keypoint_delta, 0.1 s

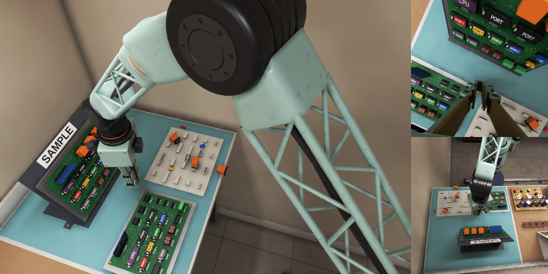R -244 839 510, 0 100 1, -2 -1 100, 11. Camera 907, -1 77 64, 100 1 0

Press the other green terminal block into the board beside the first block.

R528486479508500506496500494
